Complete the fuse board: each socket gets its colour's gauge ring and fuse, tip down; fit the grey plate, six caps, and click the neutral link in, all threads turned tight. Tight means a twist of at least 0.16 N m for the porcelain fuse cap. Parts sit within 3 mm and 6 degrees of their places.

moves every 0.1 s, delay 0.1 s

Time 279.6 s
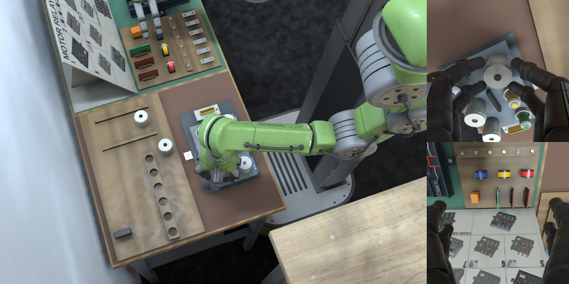C568 R453760451500600500533500406126t518426647i518574647m482574647r482426647e526723448 L502795349500600500400500492031t518524647i518476646m482477646r482523646e578746354

L501500500501443500500
L501499500500443500500
L501499500500443500500
L500499500500443500500
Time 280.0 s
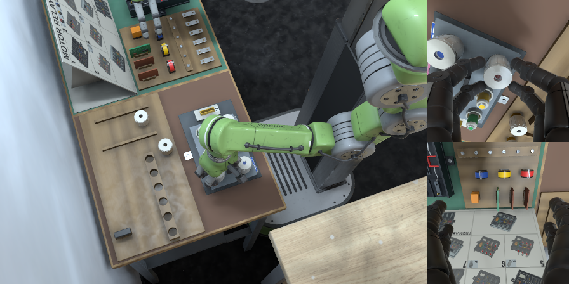C568 R453760451500600500533500406126t518426647i518574647m482574647r482426647e526723448 L502794349499600500440500420031t518524647i518477647m482477646r482523646e578748354

L501500500501443500500
L501500500501443500500
L501500500500443500500
L501500500500443500500
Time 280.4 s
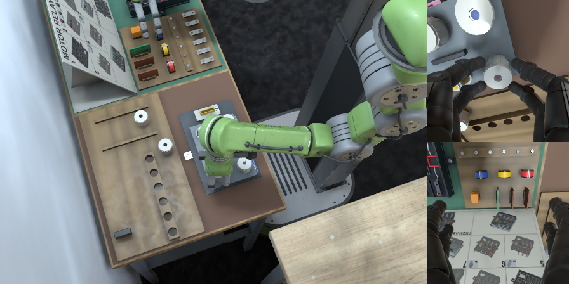C568 R453760451500600500533500406126t518426647i518574647m482574647r482426647e526723448 L502795349499600500520500402031t518524647i518477647m482477646r482523646e578750354

L501499500500443500500
L501499500501443500500
L501499500501443500500
L501500500500443500500
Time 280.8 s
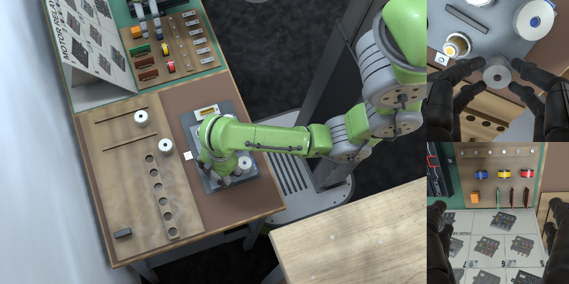C568 R453760451500600500533500406126t518426647i518574647m482574647r482426647e526723448 L502795349499600500587501450031t518524647i518477647m482476646r482523646e577752354

L500500500500443500500t500497500i500503500m500503500r500498501
L501500500500443500500t500495500i500506500m500505500r500496501
L501499500501444500500t500495500
L501499500501452500500t500495500i500505500m500505500r500495500
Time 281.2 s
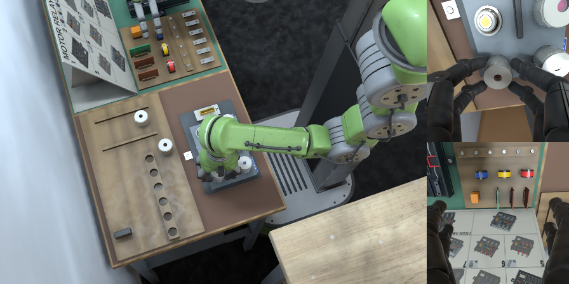C568 R453760451500600500533500406126t518426647i518574647m482574647r482426647e526723448 L502795349500600500595500532024t518520647i518480647m482479647r482521647e577753354

L501499500500463500500t500497499i500505498m500505499r500494498
L501500500500479500500t500492496i500512495m500512495r500488495
L501500500500493500500t500489495i500516493m500516493r500484493
Lt500492497i500512495m500513495r500488495
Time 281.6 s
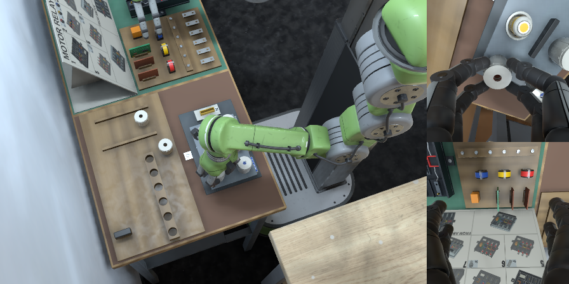C568 R453760451500600500533500406126t518426647i518574647m482574647r482426647e526723448 L502795349500600500571500570017t518517646i518483646m482482646r482518646e576753354

hold
L501499500500503500500
L501499500500516500500
L501499500500531501500r500488496
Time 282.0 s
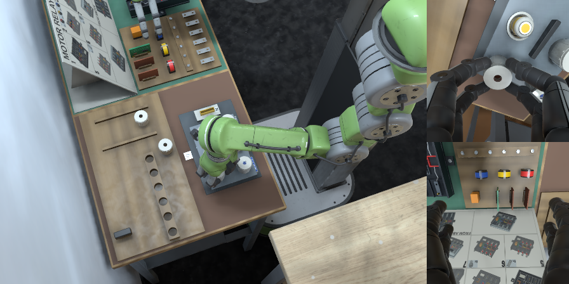C568 R453760451500600500533500406126t518426647i518574647m482574647r482426647e526723448 L502795349500600500574500567016t519516646i518484646m482483646r482517646e576753354

L502499500500545501500
L501499500500554500500t500492497i500512495m500513495r500487495
L501499500499558500500t500491497i500515495m500515495r500486495
L501499500499559500500t500490496i500516494m500517494r500484494
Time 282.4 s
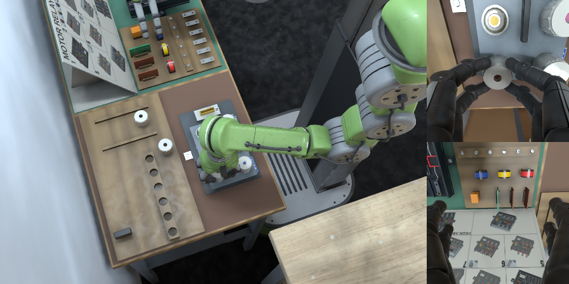C568 R453760451500600500533500406126t518426647i518574647m482574647r482426647e526723448 L502795349500600500600500505016t519516646i518484646m482483646r482517646e577752354

L501499500500560500500t499489496i500517493m500517493r500483493
L501499500500560500500i500517493
L501499500500560500500
L501499500500559500500
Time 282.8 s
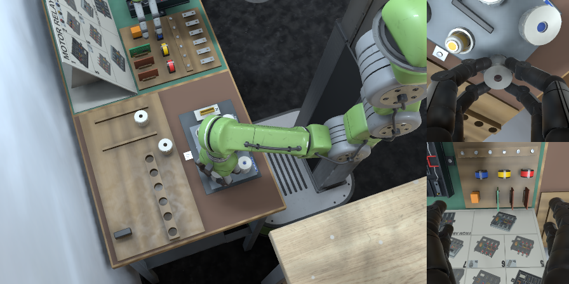C568 R453760451500600500533500406126t518426647i518574647m482574647r482426647e526723448 L502795349500600500567500426015t519516646i518484646m482484646r482517646e577751354

L501499500500559500500
L501499500500560501500
L501499500500560501500
L501499500500559500500
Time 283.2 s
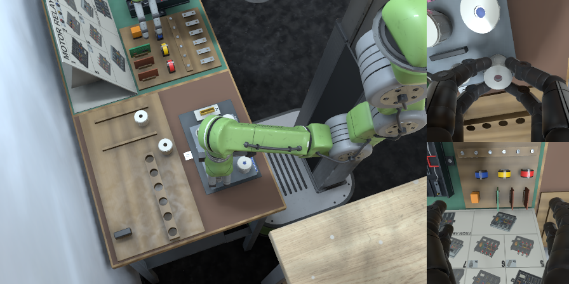C568 R453760451500600500533500406126t518426647i518574647m482574647r482426647e526723448 L502795349500600500485500401015t519516646i518485646m482484646r482517646e578749354

L501499500499559500500
L501499500500559501500
L501499500500560501500
L501499500500559500500
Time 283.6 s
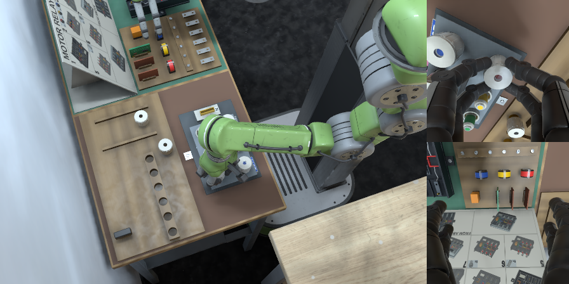C568 R453760451500600500533500406126t518426647i518574647m482574647r482426647e526723448 L502795349500600500415500448015t519516646i518485646m482484646r482517646e578747354

L501499500500560500500
L501499500500558500500
L501499500500553501500
L501499501500546501500
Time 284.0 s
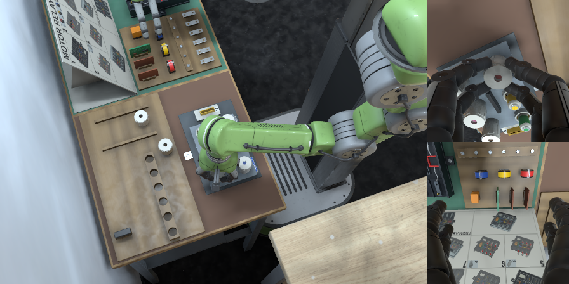C568 R453760451500600500533500406126t518426647i518574647m482574647r482426647e526723448 L502795349500600500405500531015t519516646i518485646m482484646r482516646e579745354

L501499500500534500500
L501499500500523500500
L501499501500518500500t499492497i501513495m501514494r501486495
L501499501500517500500t499494497i501510496m501511495r501489496
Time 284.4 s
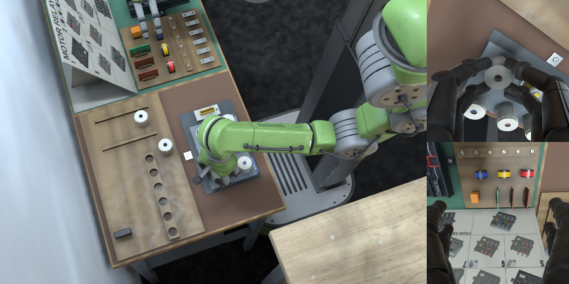C568 R453760451500600500533500406126t518426647i518574647m482574647r482426647e526723448 L502795349500600500429500571015t519516646i518485646m482484646r482517646e579744354

L501499500500517500500i501511496m501511495r501490496
L501499500500517501500t499492497i501513495m501513495r501487496
L501499500500517501500t499490496i501515494m501515494r501485494
L501499500500518500500t499489496i501517493m501516493r501483493
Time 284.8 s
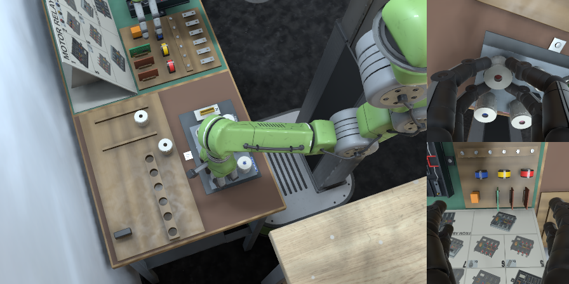C568 R453760451500600500533500406126t518426647i518574647m482574647r482426647e526723448 L502795349499600500449500586016t519516645i518484646m482484645r482517646e579743354

L501499500500518500500i501517493m501516493r501484493
L501499500500518500500i501517493m501516494r502484494
L501499500500518500500i502517493m502516494r502484494
L501498500500518500500i502518493m502515494r502484494
